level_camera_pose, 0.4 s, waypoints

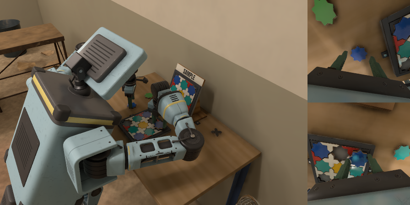R 27 830 920, -1 100 1, 83 1 -55, 52. L -129 842 1120, 0 100 0, -9 0 -100, 67. Base. Camera 878, 0 60 80, 100 0 0
R507707480499600501583501445052 L468710530500600500491500400067 B500500500

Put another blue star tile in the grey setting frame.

R507710480499600501583501445047 L468714530
